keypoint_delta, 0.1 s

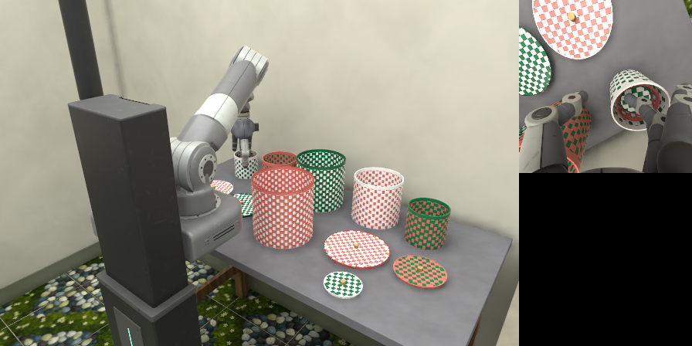R -83 618 1543, -1 100 -2, -14 2 99, 64, tips 0 -43 176, 30 120 161, 0 44 179, -30 85 180. Base. Camera 718, -1 41 91, 100 3 0

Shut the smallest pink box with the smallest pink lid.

R499485499501500495500500504t500501499i500505496m500502500r500500499 B500500500
